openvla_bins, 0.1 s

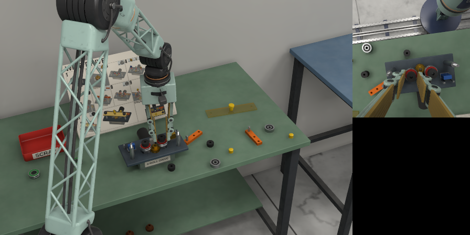R -55 60 1848, 4 79 61, -99 9 -5, 36. Base. Camera 1298, -4 -79 -61

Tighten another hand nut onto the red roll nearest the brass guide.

128 128 128 127 104 109 52 128 128 128
